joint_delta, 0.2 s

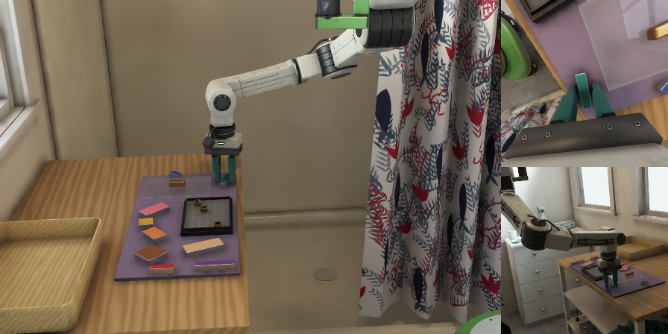R joints 77 65 -101 89 -115 80 -69, 740 -191 30, 0 0 -100, 100 -6 0, 31. Torso joints 533. Base. Camera 380 1523 792, 15 -91 -39, -99 -15 -4

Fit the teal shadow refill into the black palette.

R501499501498504499496494 B500500500
